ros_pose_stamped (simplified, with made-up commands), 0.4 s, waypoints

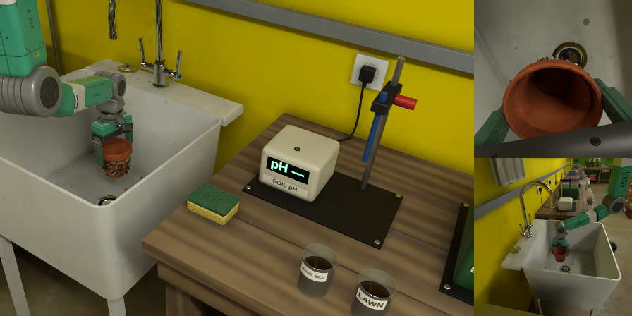R 209 -192 171, 0 0 -100, -49 87 0, 99. Base. Camera -927 -14 945, 73 -38 -57, -41 -91 8
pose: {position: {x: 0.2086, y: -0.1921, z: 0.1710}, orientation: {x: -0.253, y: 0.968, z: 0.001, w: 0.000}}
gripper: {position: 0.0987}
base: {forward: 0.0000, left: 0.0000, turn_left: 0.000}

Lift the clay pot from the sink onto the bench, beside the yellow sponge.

pose: {position: {x: 0.1113, y: -0.2053, z: 0.2878}, orientation: {x: -0.228, y: 0.974, z: 0.000, w: 0.001}}
gripper: {position: 0.0886}
base: {forward: -0.0001, left: -0.0001, turn_left: 0.000}
